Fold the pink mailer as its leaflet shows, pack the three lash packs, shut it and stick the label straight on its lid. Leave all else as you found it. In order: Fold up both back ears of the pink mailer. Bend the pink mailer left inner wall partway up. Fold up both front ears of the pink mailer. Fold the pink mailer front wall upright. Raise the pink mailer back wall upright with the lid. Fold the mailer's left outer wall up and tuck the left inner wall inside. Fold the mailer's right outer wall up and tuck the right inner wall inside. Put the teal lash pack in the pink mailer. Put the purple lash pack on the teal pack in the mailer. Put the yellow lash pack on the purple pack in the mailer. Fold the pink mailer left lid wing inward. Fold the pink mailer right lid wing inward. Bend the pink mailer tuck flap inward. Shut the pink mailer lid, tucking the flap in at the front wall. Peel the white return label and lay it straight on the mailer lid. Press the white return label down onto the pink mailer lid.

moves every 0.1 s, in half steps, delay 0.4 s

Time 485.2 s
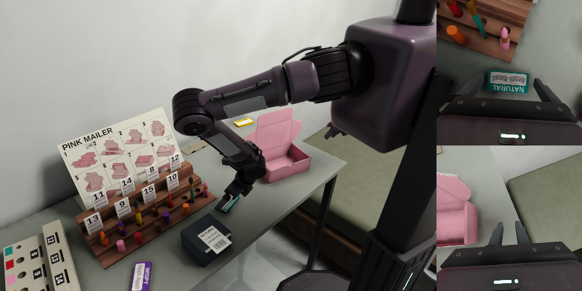C533 R616674533477585548590500543026e698571518 L501697461458587527554500584110e483579408

L501500499
L499500499500500500497
hold
L501498499
L501498499500500500496
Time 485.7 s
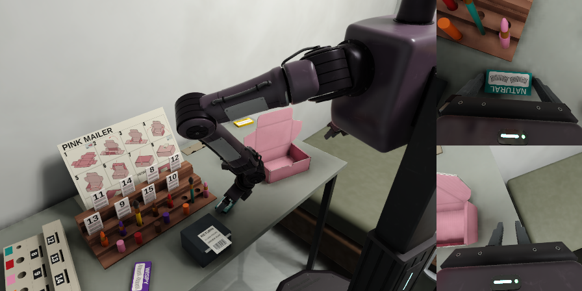C533 R616674533477585548590500543026e697571518 L501700461458587527554500584110e483581409

L501500499500500500497
hold
L501498499500500500497
hold
L500498497500500500497
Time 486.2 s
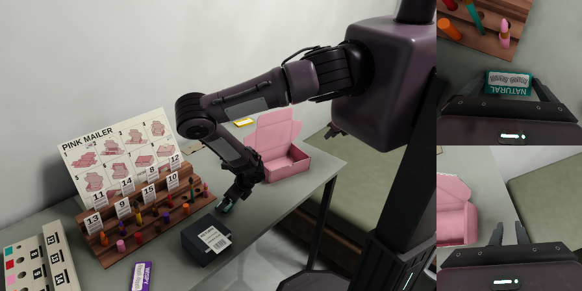C533 R616674533477585548590500543026e697571518 L501700461458587526554500584104e483581409

hold
L501500499
L501500499501500501497
hold
hold
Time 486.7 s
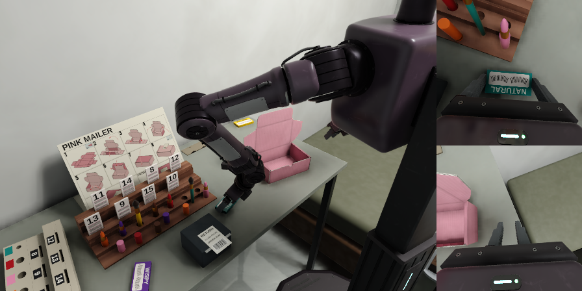C533 R616674533477585548590500543026e697571518 L501700461458587526554500584098e483581408

L508458494
L518420490
L524410496
L531422505500502500500
L543444528500508500500
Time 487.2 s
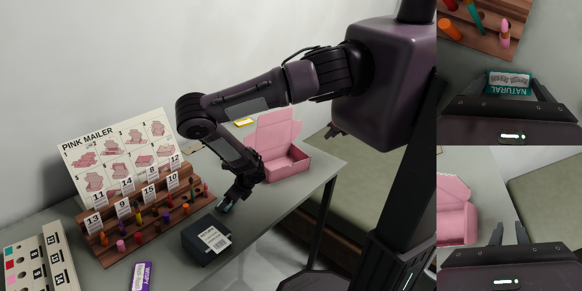C533 R616674533477585548590500543026e697570518 L501699461458587527554501584097e483581409

L557464551500516500500
L570482569500522500500
L575494577500522500500e522554583
L578498580500522500500
L581496580500522500500
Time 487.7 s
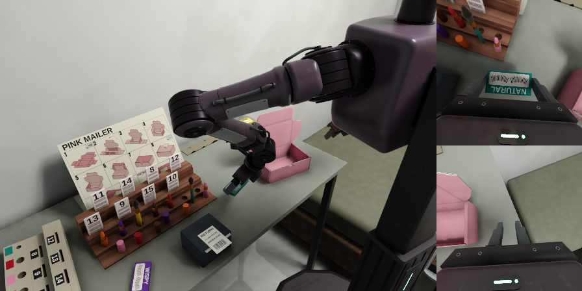C533 R616674533477585548590500543026e697571518 L513678466460587530559500581097e482578404

L580496579500522500500
L580496579500522500500
L580496581500524500500
L580496581500524500500
L578496580501522501500
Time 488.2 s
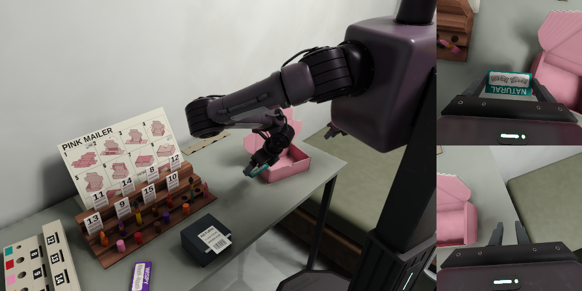C533 R616674533477585548590500543026e698571518 L534678489467587537575500566097e491592426

L575502574503520500500
L556516555501516499500
L534534534500512500500
L514548517
L503558506
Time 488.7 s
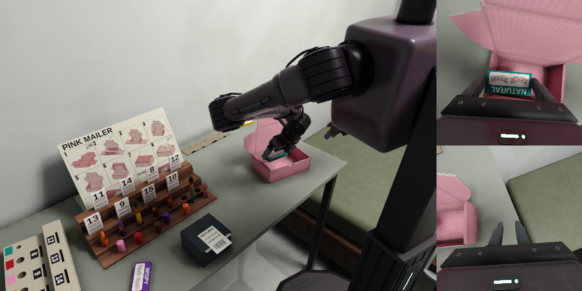C533 R616674534477585548590500543026e698571517 L556678511475587543587501549097e505598446

L497564500
L496562499
L500548497
L500530497
L500514497
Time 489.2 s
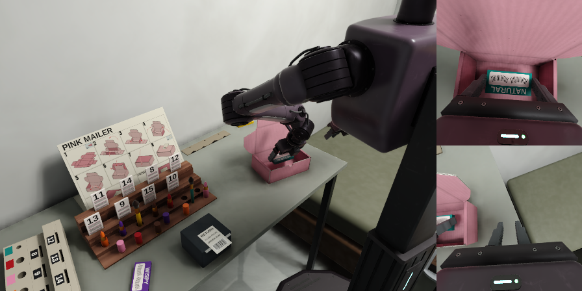C533 R616674533477585548590500543026e698571518 L560690517477587544590501545097e511598451

L497502497501500499500
L497500497
hold
L499500499500500500512
hold
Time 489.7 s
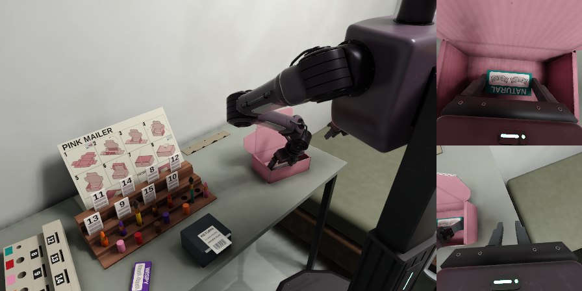C533 R616674533477585548590500543026e698571517 L560699517477586545590500544097e514599453

hold
hold
L501492496
L503454489
L503416483e473484487
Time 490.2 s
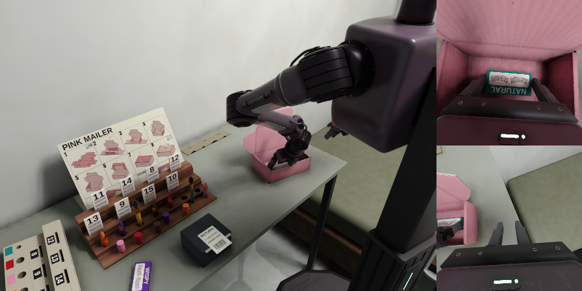C533 R616674533477585548590500543026e698571518 L560699517477587545590501545107e514599453

L496406476500498500500
L480416466500496500500
L452440449500488500500
L426462433500480500500
L412476424500478500500
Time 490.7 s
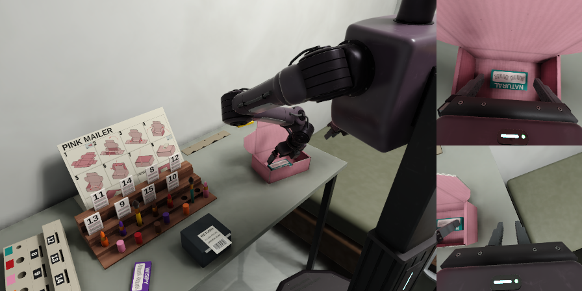C533 R616674533477585548590500543026e697571518 L560685514478587545589500545109e509597450

L406480421500478500500
L406482419499478501500
L409482419499478501500
L410486417500478500500
L412490416500478500500e458438411
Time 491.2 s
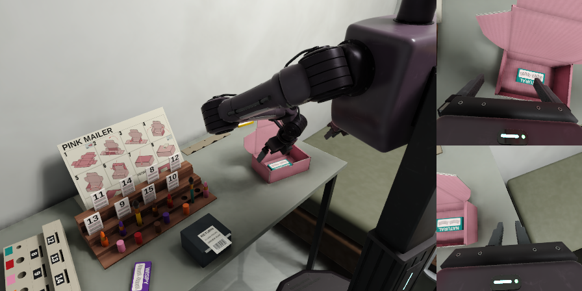C533 R616674533477585548590500543026e697571518 L541674497471587541581499559109e495594431

L416494411499480501500e468434410
L417496410500480503500e478434400
L420498407500478500500
L423500407500478500500
L422500409500478500500
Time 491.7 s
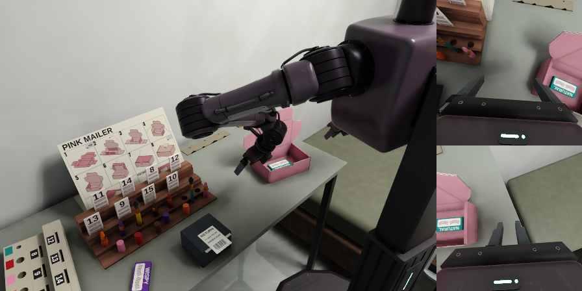C533 R616674533477585548590500543026e697571518 L519671477464587534569500573109e484584412

L422500406500480500500
L422498406501480501500
L422498406501478501500
L422498409500478500500
L423500407500478500500
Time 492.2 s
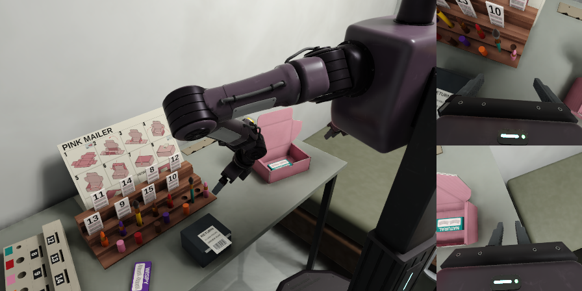C533 R616674533477585548590500543026e698571518 L497671451458587526552500585109e483566383

L423500407500478500500e532466456
L423500407500478500500e531474463
L423498407500478500500e528474469
L424498406499478501500e522478477
L423498407499478501500e518484481
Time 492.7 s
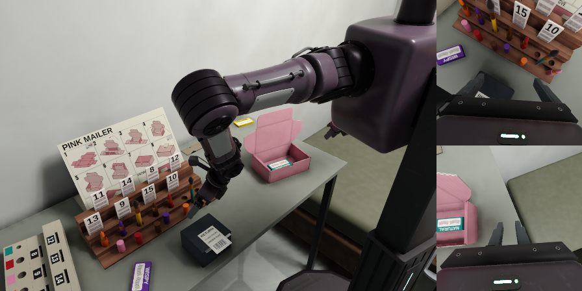C533 R616674533477585548590500543026e697571518 L475671425453587517534500594109e492552364

L424500409500478500500
L432506416500478500500
L442514425500480500500
L459530445500482500500
L474546463499484501500
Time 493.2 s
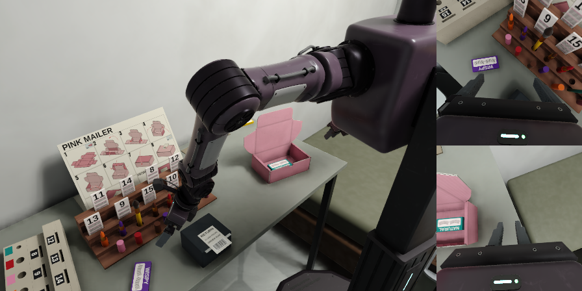C533 R616674533477585548590500543026e697571518 L453671400451587507514500599109e499545356

L489560480499486501500
L499560493499488501500
L504540499500492500500
L504518499500496500500
hold
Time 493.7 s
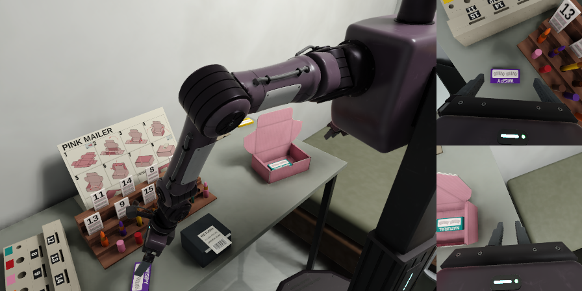C533 R615674533477585548590500543026e697570518 L440681384450587498495500600109e494550361

hold
hold
hold
hold
hold
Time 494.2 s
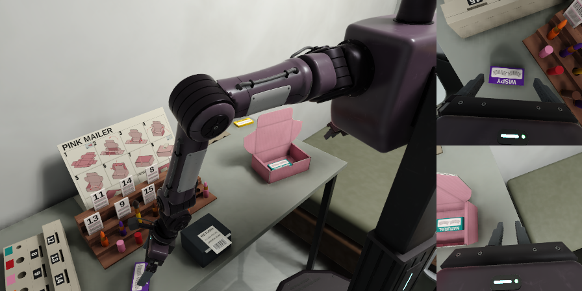C533 R616674533477585548590500543026e697570518 L441687384450587496492500600109e491554366

L501498501
hold
hold
L503498500
hold
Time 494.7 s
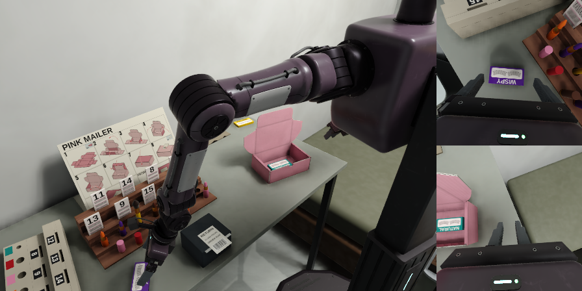C533 R615674533477585548590500543026e697570518 L441687384450587496492500600109e491554366

hold
L491520492
L482542487
L482546490
L489538494
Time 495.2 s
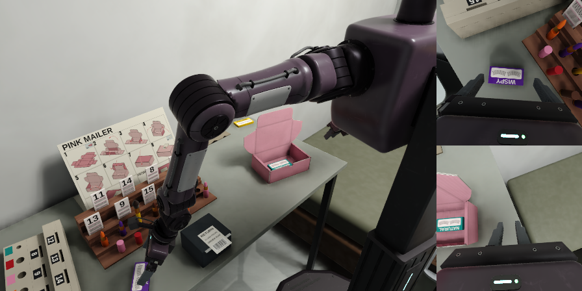C533 R615674533477585548590500543026e697570518 L441687384450587496492500600109e491555366

L497530494500498500500
L501520499
L503510497
hold
hold
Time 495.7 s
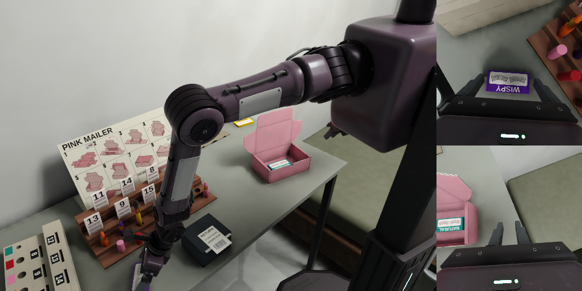C533 R615674533477585548590500543026e697570518 L436698383451587496491500600109e486563375

L501498501500500500497
L501498501500500500496
hold
L503498500500500500497
hold
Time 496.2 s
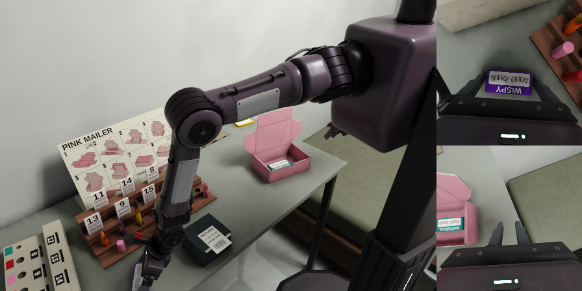C533 R615674533477585548590500543026e697570518 L436700382451587495491500600109e486565376

L501498499500500500497
hold
L501496499500500503497
hold
L504498499500500500500
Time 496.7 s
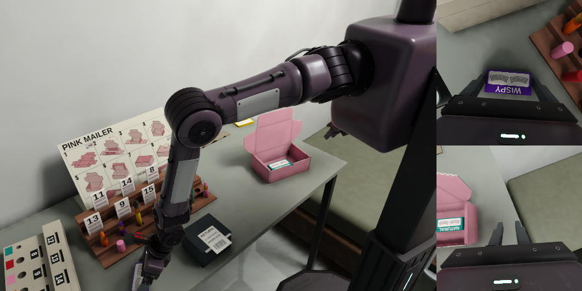C533 R615674533477585548590500543026e697570518 L436700383451587495491500600100e486565376

hold
hold
hold
L508458500
L516416501
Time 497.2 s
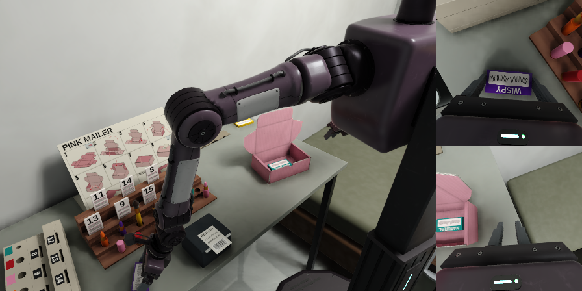C533 R615674533477585548590500543026e697570518 L436700382450587495491500600098e486565376

R504498499500500500500 L518400501
L520406506500502500500e541436442
L527418518500504500500e536444457
L534434534500508500500
L546456556500520500500
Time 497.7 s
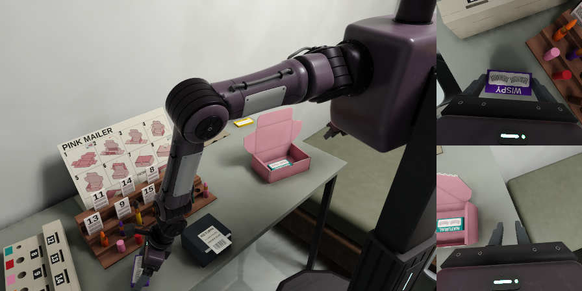C533 R615674533477585548590500543026e697570518 L439686382450587495491500600098e491553365

L560476576500530500500
L568490590500534500500
L571496599501534501500
L573498600503534500500
L574500598501536499500
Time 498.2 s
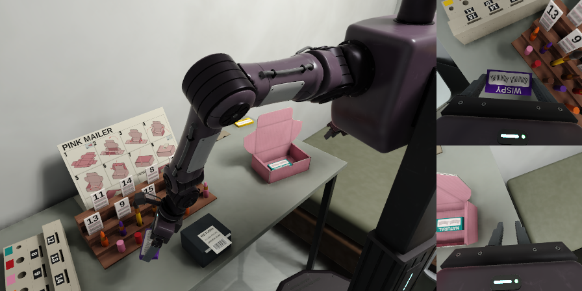C533 R615674533478585548590500543026e697571518 L450671395450587502505501600098e498543358

L574500598500536500500e480530520
L574498598500534500500e480534520
L573498597500534500500
L573498597501534501500
L576498597503534500500
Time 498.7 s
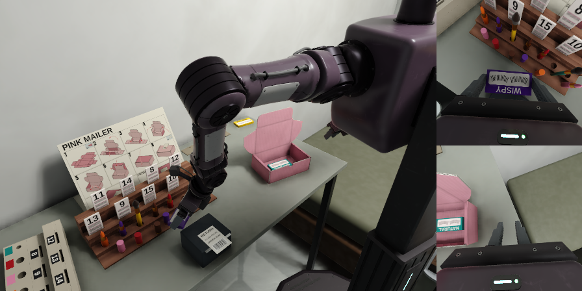C533 R616674533477585547590500543026e697571518 L469671422454587518537500593098e494548362

L576498597501534499500
R501500499 L576500597500534500500
L574498599500534500500
L574498596501534499500
L574498593501534499500
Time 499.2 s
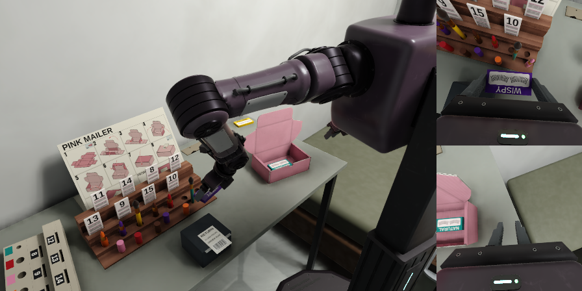C533 R616674533477585548590500543026e697571518 L489671449462587532565500576098e487559372

L578500591500532500500e488548586
L581502586500528500500e494548592
L584504577500518500500e502550598
L585508567
L585508564
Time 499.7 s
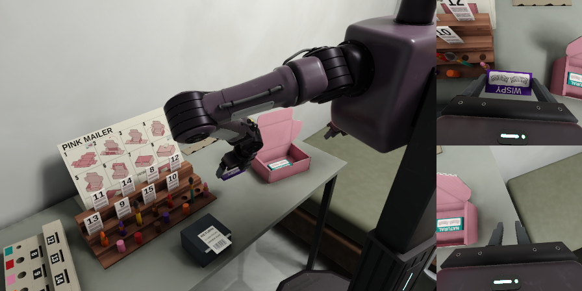C533 R616674533477585548590500543026e697571518 L510671476474587543586500552098e482573392

L590510560
L590508560
L590510560
L590510560
L588512559
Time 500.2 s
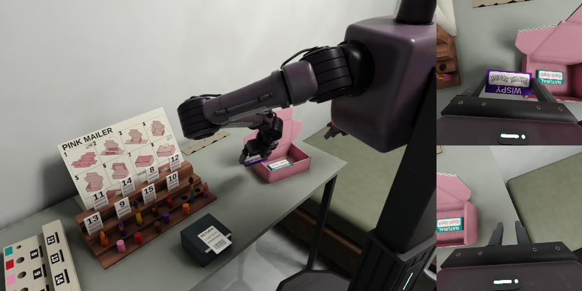C533 R616674533477585547590500543026e697571518 L533673496478587545590500545098e487589418

L574520550
L557530539
L533544521
L511552508
L500558503
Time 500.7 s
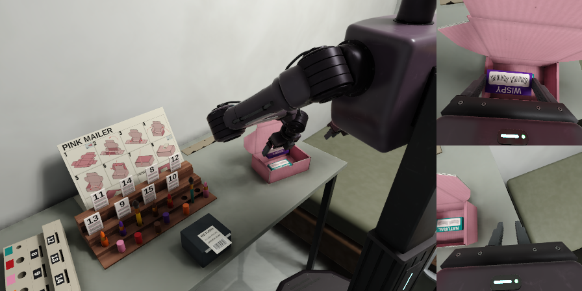C533 R616674534477585547590500543026e697571518 L556677513478587544589500545098e505603439

L497558500
L499546499
L499530499
L500512497
L500502497
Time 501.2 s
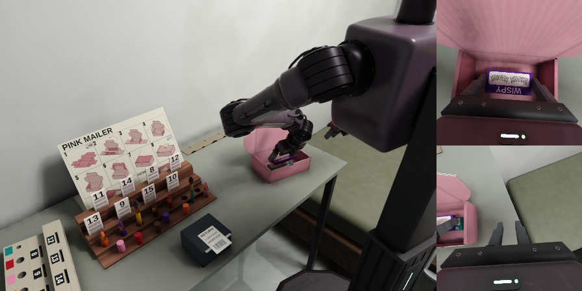C533 R616674533477585547590500543026e697571518 L561690517477587544589500545098e510604445

hold
hold
hold
L499498499500500500512
hold
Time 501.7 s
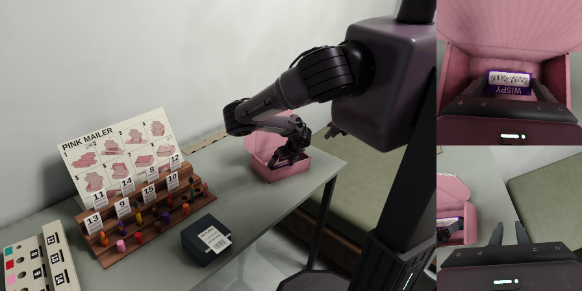C533 R616674533477585547590500543026e697571518 L561696517478587545589500545098e512604446

hold
hold
R499500504500500500540 L500492497
R492504537500506500540 L499454496
R484510574500510500540 L497416492500498500497
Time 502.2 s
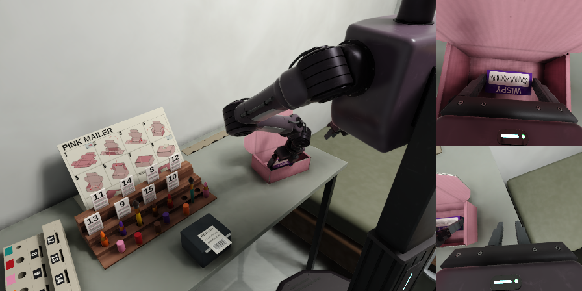C533 R616674534477585547590500543026e697571518 L560696517478587544589500545110e512604446

R479514589499512499540 L489412480499486493500
R481514591499512499540 L479432465496472484500
R481512591499512499540 L466456446491458477497
R482510589499510499540e451506524 L460474432488446472500
R482510584500510500530 L460484430490444470497e522542438
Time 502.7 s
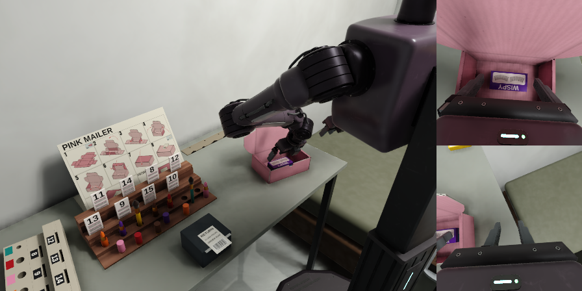C533 R613677547481585548593500537052e692572521 L560682515478587543588498548107e509605441

R484510579500510500500 L463486432491446472500e474486480
R484510579500510500500 L461486431488446472497e429438506
R482510586499512499500 L457486427486442469500e419428491
R481512588499512499500 L458486423486438466497e428432462
R481510588500512500500 L460482421486438466500e433430445
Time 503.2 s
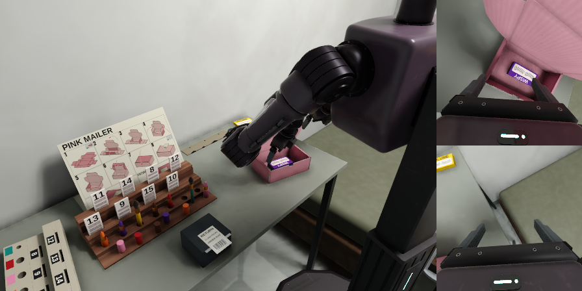C533 R608680572486586549596500528110e680575526 L551674499486595528555484582101e509613426

R488506564500508500500 L463482421487440468497e436424434
R495500525 L464482422488440466500e449428418
R501498501 L466480427488440466497
L468480432488444469500
L477486452491460477497
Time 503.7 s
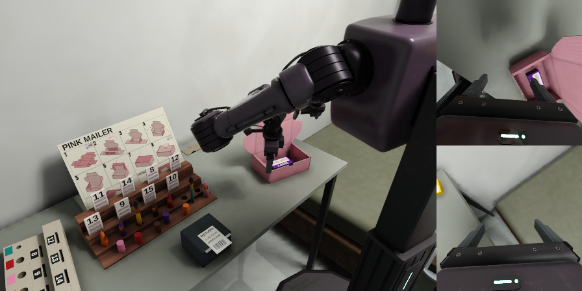C533 R603684595491587549598500518110e664579529 L540670480504599514499486599092e489594414

L487494476496480487500
L494498492497492494497
hold
L503500497500500500497
hold
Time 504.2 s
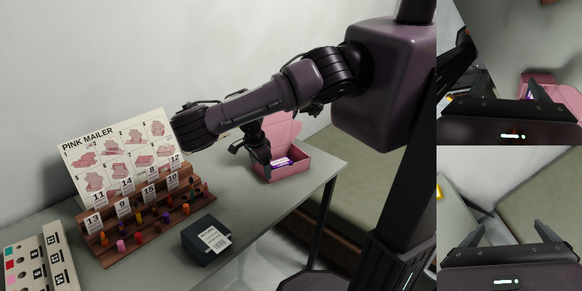C533 R603684595491587549598500518110e663579529 L533666465522597512456499590086e484581394

L501498496500500500497
hold
L500500500500500500497
B501500502
L501498499500500500497 B508500512
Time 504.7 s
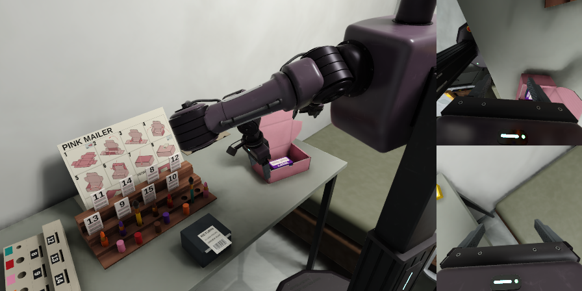C533 R603684595491587549598500518110e663579529 L533666465523597511455500589077e484580393

L501498499 B518499529
L499500501500500500497 B528499546
B536500557
L497502503500500500497 B540500562
B538500561
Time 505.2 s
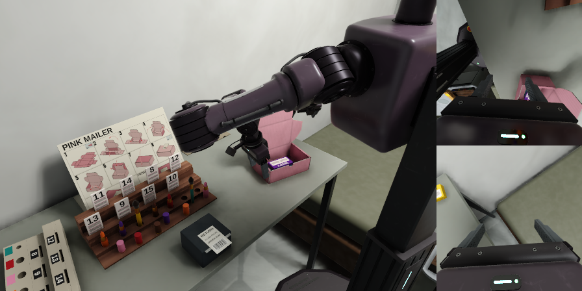C533 R599683596490587549598500520110e661579531 L531666464523597512453500588071e484580393

L503498493500500500497 B533500555
B526500543
L507496491503500501497 B516500527
hold
L505498497500500500497
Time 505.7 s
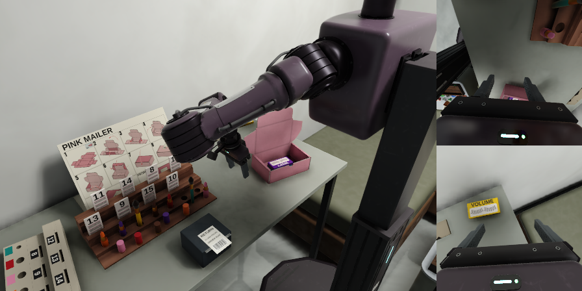C533 R544685607479587545590500543110e620579558 L510667464520597516433501575062e482580381

hold
L503498501500500500497
L497500504
L496502502500500500497
L500500500
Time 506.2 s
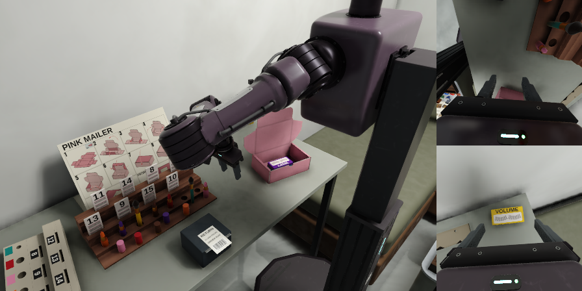C533 R535683606477587544588500547110e612579562 L507666461519597518430500571056e482580378

L504498498500500500497
hold
L504498498500500500497
hold
L500500500500500500497
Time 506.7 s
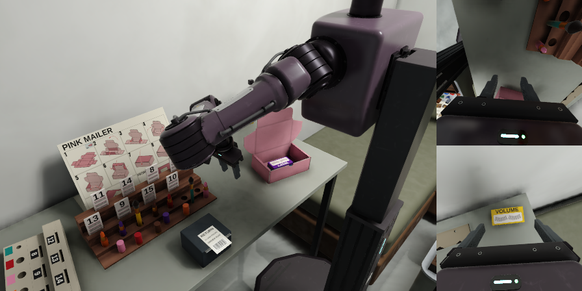C533 R534684607477587544588500547110e611579562 L506666462519596518430500571047e482580378

hold
L502498499500500500497
hold
L504498498500500500497
hold
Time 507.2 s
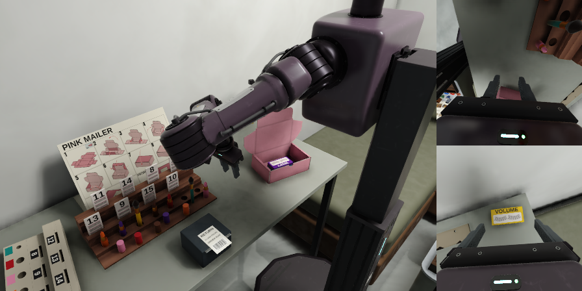C533 R534684607477587544588500547110e611579562 L506666462519596518430500571041e482580378

L501500497500500500497
R497508506
R487528518500498500500
R480542526500496500500
R478544527501496502500
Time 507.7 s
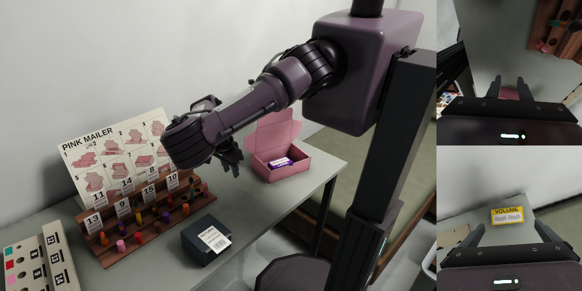C533 R534684607477587544588500547110e611579562 L507666461519596518430501571032e482580378

R482538521
R490532512 L502498499501500502497
R498528505500498500500
R501522502 L504500498500500500500
R502514499
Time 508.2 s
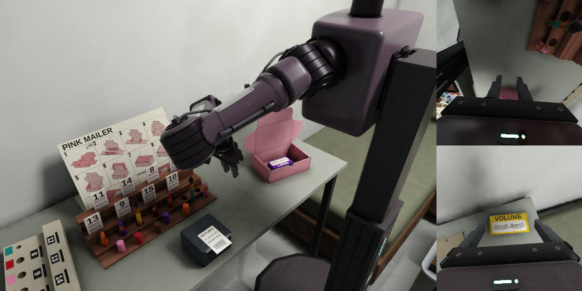C533 R529694613476587544587500549110e600587556 L506666461519596518430501571032e482580378

R504504498
hold
hold
R504498498501500502497
R502498499501500502496 L502498499
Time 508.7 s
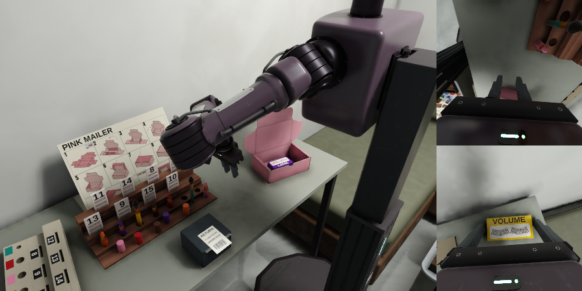C533 R528700614475587543587500550110e595592551 L506666461519596518430500571029e482580378

hold
hold
R504496498
R504496498500500500497
hold
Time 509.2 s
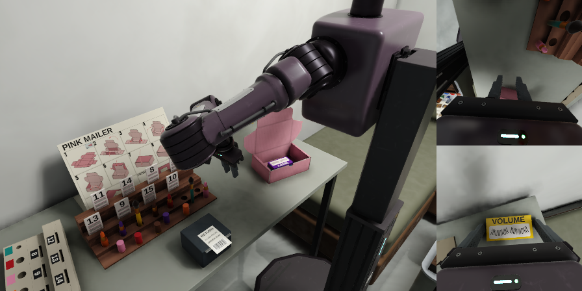C533 R528700615475586544587500550110e596592552 L507666461519596518430500571029e482580378

R503498496500500500497
hold
R504498498500500500497
hold
hold
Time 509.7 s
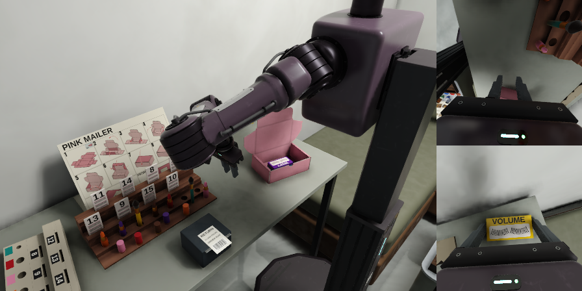C533 R528700614475586544587500550100e596592552 L506666461519596518430500571029e482580378

hold
hold
R505470493
R509440486
R515422481
